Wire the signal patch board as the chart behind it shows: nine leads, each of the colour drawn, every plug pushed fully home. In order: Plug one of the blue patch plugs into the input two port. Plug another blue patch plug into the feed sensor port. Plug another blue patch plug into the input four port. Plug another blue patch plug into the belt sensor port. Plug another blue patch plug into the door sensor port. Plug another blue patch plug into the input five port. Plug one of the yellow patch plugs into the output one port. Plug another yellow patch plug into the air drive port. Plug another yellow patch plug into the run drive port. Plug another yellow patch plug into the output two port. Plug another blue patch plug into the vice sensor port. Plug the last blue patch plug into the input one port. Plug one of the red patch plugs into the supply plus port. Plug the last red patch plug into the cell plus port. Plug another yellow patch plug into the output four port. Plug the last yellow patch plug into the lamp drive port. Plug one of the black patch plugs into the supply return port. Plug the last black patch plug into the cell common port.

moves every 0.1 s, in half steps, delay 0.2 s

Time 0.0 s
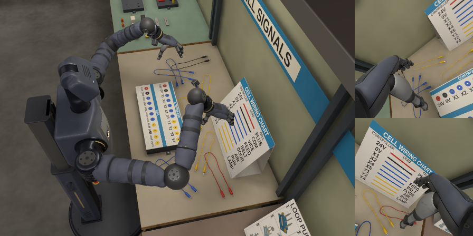C552 R547775456500600500598500519096t515488623i521606624m504606625r487607622l472604602e503755377 L494776562500600500402500481096t515512623i521394624m504394625r487393622l472396602e413776586

hold
Lm500502500
Li498500500m500519499r500511501l500502501
Li496500500m500544485r500542494l502524507
Li495500500m501554462r502563467l506554496
Lm502539457r503548448l507560467
Li498500500m501515471l504536455
Ll501509467
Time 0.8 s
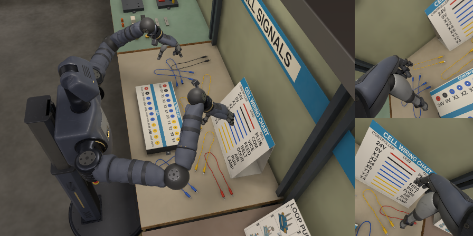C552 R547775456500600500598500519096t515488623i521606624m504606625r487607622l472604602e503755377 L494776562500600500402500481075t515512623i517395624m505449597r489452600l476440604e413776586

Lm501501494l500499486
Rt500501500i500499500m500499500r500499500 Lt500499500i500501500m501500496r500500495l501499494
R496500483t500509501i500491501m500491500r500491500l500493504 L501504504496494498500t500491502i500509502
R489500456t500512501i500486501m500488500r500488500l500491505 L507510511493482495500t500486501i500512501m500500499
R483502429t500515501i500487501m500488500r500488500l501491504 L514520520489470491500t500486499i500515496
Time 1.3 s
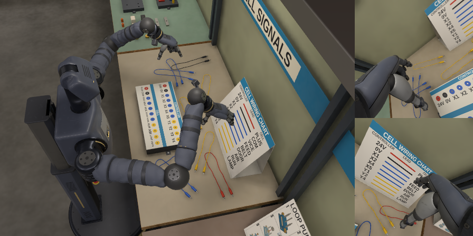C552 R547775456500600500598500519096t515489623i521604625m504605625r487605622l472604602e502755376 L494776562500600500402500480070t515511623i515396624m506456575r490460568l479461560e412776586

R479502409t500513500i500488500m500488500r500488500l501490504 L524532533488462486500t500489494i500512491
R475502394t500512500i500489500m500488500r500488500l500492502 L533544544484458486500t500490488i501513483
R474502388t500513500i500490500m500488500r500488500l500486501 L538556555482454486500t501490485i501511487
R474502384t500512500i500489500m500488500r500488500l500488500 L543566560482452484500t501488488i501510493
R472502382t500510500i500488500m500488500r500488500l500489500 L545574562482452484500t501488494i501510499
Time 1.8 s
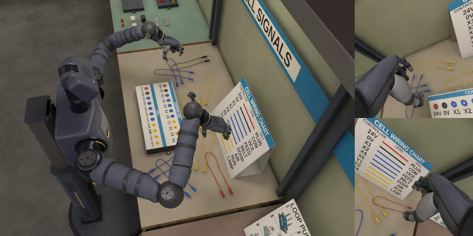C552 R542776433500600500598499519058t515511624i521582626m504584625r488584622l473587609e494758353 L501785571512599488414505450035t516489616i516421611m506456575r490460566l479461559e406778586

R472502382t500509500i500489500m500488500r500488500l500490500 L543584560482452484500t500491498i500505500
R472504382t500507500m500495500r500495500l500495500 L542596555484454484500t500497499i500505500
R474502384t500503500m500496500r500496500l500496500 L536606549486458486500
R474502384i500498500 L529614540487464488500
R473502390t500505499i500496499m500497500 L521614527491474491500t500497500
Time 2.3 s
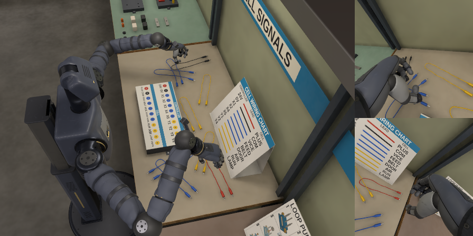C552 R534777401500600500598500519027t515525625i521567626m504569625r488569622l472571609e472762329 L514807586533593482444503417017t517476606i517432608m506456575r490460566l479461559e406788584

R476502400t500502500i500500499m500499500 L512608516495482493500
R480502415i500501500 L507592509497488496500
R484500432 L503574504i500503499m500500499e499524490
R491500459 L502546502t501499500i500500499m499500500
R496500483 L500520500i500499500m499500500
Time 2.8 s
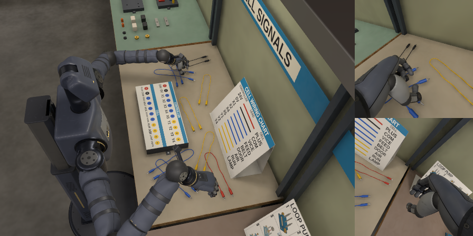C552 R527777374500600500598500519023t515528624i521566625m504566625r488567622l472569609e450763317 L518835592542589482461500408013t517473606i517434608m506456574r490460566l479461559e407799580

Lm500500501
hold
hold
L508504501
L522514505
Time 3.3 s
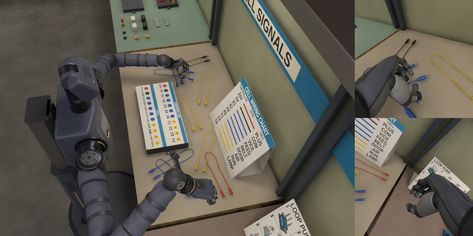C552 R527777370500600500598500519023t515528625i521566625m504566625r488567622l472569609e448763316 L518839592542589482461500408012t518472606i517433608m506457575r490460566l479461559e407799580

L527526507500502502500
L527534507
L519536506
L510534503
L504530500
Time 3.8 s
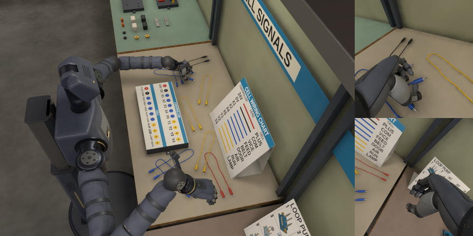C552 R527777370500600500598500519023t515528625i521566625m504566625r488567622l472569609e449763316 L524846594541589481460499408012t518472606i517433608m506457575r490460566l479461559e413805576

L500524500
L500514500
hold
hold
Lt500495500i501505500
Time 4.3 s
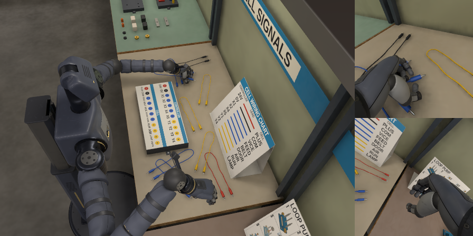C552 R527777370500600500598500519023t515528625i521566625m504566625r488567622l472569609e449763316 L525851594541589482460500408012t518472606i517433608m506457575r490460566l479461559e414807575

hold
Li500505500
Li500505500
Li500505500
Lt500498500i501505500
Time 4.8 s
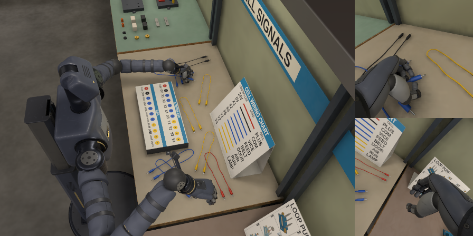C552 R527777370500600500598500519023t515528625i521566625m504566625r488567622l472569609e449763316 L525851594541589482460500408004t518467606i518439608m506457575r490460566l479461559e414807575

Lt500497500i501505500
Lt500501500i500501500
Lt501494496i501507495m500500498r500499498l500499499
Lt502486492i503513491m500500497r500500497l500500498
Lt502484491i503514491m500500497r500500497l500500497
